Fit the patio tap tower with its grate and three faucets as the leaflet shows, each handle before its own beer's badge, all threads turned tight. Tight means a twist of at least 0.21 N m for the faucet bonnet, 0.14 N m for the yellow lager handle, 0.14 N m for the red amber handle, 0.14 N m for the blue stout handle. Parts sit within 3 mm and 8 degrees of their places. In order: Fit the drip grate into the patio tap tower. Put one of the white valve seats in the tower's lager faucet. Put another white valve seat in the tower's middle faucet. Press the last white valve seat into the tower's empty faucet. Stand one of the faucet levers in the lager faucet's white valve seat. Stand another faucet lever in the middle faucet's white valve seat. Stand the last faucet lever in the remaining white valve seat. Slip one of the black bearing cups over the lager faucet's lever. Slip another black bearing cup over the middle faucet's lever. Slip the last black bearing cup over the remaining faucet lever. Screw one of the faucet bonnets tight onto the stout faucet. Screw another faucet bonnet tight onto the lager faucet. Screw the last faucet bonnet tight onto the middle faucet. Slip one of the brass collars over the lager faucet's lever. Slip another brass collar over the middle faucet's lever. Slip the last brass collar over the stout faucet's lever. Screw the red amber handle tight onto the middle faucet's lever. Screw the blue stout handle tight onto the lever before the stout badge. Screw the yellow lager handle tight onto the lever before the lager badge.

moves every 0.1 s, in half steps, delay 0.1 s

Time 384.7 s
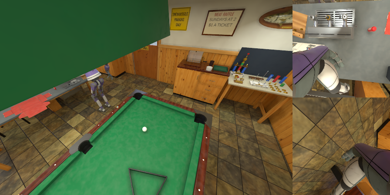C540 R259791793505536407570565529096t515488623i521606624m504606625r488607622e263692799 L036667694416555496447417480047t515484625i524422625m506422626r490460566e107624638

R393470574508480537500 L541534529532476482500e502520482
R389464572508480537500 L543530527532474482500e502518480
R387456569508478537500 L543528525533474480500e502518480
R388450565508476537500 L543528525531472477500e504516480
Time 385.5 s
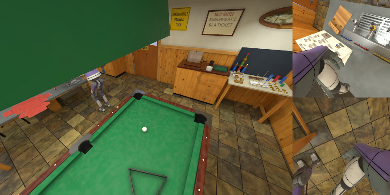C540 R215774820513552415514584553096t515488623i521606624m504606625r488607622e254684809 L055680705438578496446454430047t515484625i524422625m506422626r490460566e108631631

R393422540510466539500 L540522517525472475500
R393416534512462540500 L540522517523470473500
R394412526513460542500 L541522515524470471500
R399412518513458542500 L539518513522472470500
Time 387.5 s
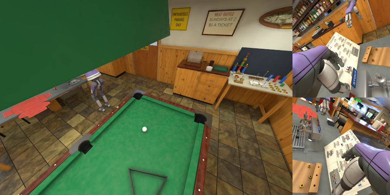C540 R132694804490599488411486457096t515488623i521606624m504606625r488607622e224682818 L082692713501598518501518402047t515484625i524422625m506422626r490460566e114643616

R489484477505484511500
hold
R500500500
hold
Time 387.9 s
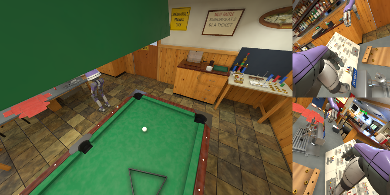C540 R130691800485598491417482448096t515488623i521606624m504606625r488607622e220683817 L082692713501598518501518402047t515484625i524422625m506422626r490460566e114643616

hold
hold
B500499499
B498497496
B497494491
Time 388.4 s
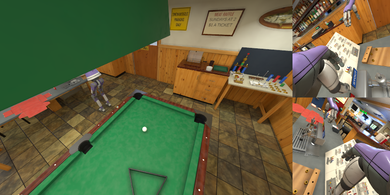C540 R130691800485598490416482448096t515488623i521606624m504606625r488607622e220683817 L082692713501598518500518402047t515484625i524422625m506422626r490460566e114643616

B495490485
B493487480
B491483476
L502498500 B489481471
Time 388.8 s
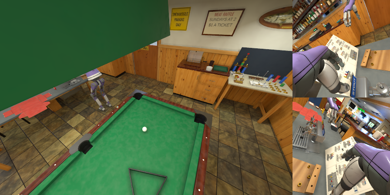C540 R139692806484598491414482452096t515488623i521606624m504606625r488607622e228683819 L087692722502598518496518402047t515484625i524422625m506422626r490460566e115643622

B487477466
B486475462
B485472459
B483470454
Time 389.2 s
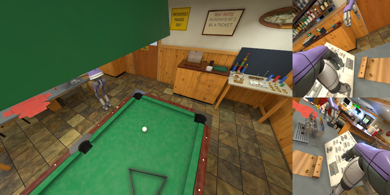C540 R159691818484598493410482461096t515488623i521606624m504606625r488607622e248683822 L099692739503598518486518403047t515484625i524422625m506422626r490460566e117643636

B482468451
B480465448
B479464446
B479463444
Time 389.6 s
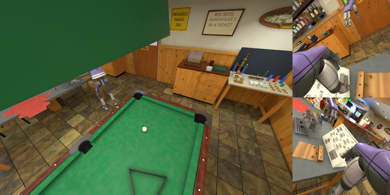C540 R185692831483598495406482472096t515488623i521606624m504606625r488607622e277683823 L117692760506598517474518405047t515484625i524422625m506422626r490460566e122643658

B478462441
B477461440
B476460439
B476460439
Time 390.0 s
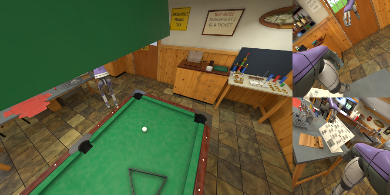C540 R228692843482598498402482490096t515488623i521606624m504606625r488607622e313683820 L147692786509598516457518411047t515484625i524422625m506422626r490460566e132643682

B476459439
B477460439
B477459438
B478461441
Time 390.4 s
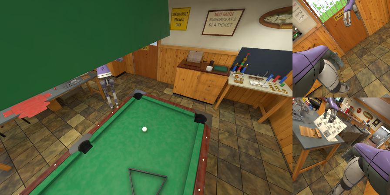C540 R270692847482598501402482507096t515488623i521606624m504606625r488607622e349683809 L181692805511598514442518420047t515484625i524422625m506422626r490460566e147643706

B478462442
B478463443
B479465446
B480465448
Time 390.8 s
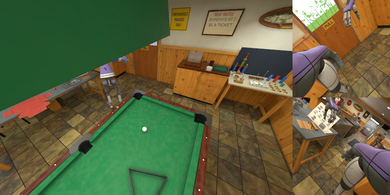C540 R309692845482598504404482523096t515488623i521606624m504606625r488607622e381683794 L214692818513598512430518431047t515484625i524422625m506422626r490460566e165643725

B482467451
B483470455
B485473459
B486475463
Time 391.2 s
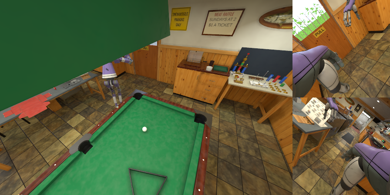C540 R341692837483598506409482536096t515488623i521606624m504606625r488607622e406683777 L243692824515598510421518441047t515484625i524422625m506422626r490460566e182643739

B488478468
B490481472
B492485476
B493488481
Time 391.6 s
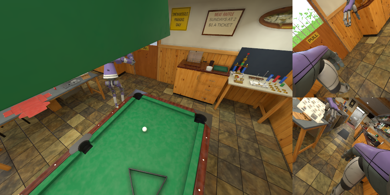C540 R361692830484598508412482544096t515488623i521606624m504606625r488607622e422683763 L263692825515598509416518448047t515484625i524422625m506422626r490460566e195643747

B495491486
B497494491
hold
B502498496
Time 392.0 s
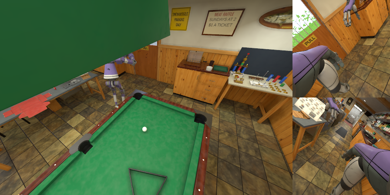C540 R369692827484598509414482547096t515488623i521606624m504606625r488607622e428683757 L270692826516598508414518451047t515484625i524422625m506422626r490460566e201643750

B505497492
B510495486
B514493480
B519491473
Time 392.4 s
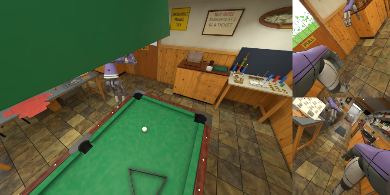C540 R373691828484598509415482550096t515488623i521606624m504606625r488607622e430683756 L274692829516598508413518454047t515484625i524422625m506422626r490460566e203643754

B522489467
B526487462
B530485457
B534483451
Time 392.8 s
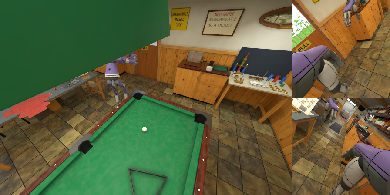C540 R389691832485598511420482558096t515488623i521606624m504606625r488607622e439683755 L291692843517598506409518462047t515484625i524422625m506422626r490460566e212643773

B537481447
B540478441
B543477437
B545475432
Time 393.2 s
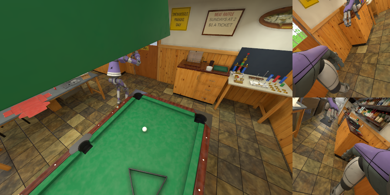C540 R417691835487598513430482569096t515488623i521606624m504606625r488607622e452683752 L321692862518598503404518477047t515484625i524422625m506422626r490460566e231643804

B548474428
B552472423
B554471420
B555469418
